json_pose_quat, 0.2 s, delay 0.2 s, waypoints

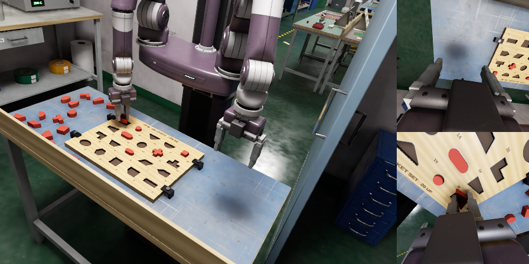R 264 -149 66, -1 -2 -100, 89 -45 0, 24. L 372 381 235, 1 0 -100, 0 -100 0, 94. Base. Camera 953 564 682, -74 -39 -55, -54 83 15
{"right": {"position": [0.264, -0.149, 0.066], "rotation": [0.007, 0.852, 0.523, -0.008], "gripper": 0.024}, "left": {"position": [0.372, 0.381, 0.235], "rotation": [0.001, -1.000, 0.000, -0.003], "gripper": 0.094}, "base": [0.000, 0.000, 0.000]}

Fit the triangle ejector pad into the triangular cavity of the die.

{"right": {"position": [0.255, -0.087, 0.065], "rotation": [0.000, 0.798, 0.602, -0.003], "gripper": 0.000}, "left": {"rotation": [0.000, -1.000, 0.000, 0.000]}, "base": [0.001, 0.000, 0.001]}
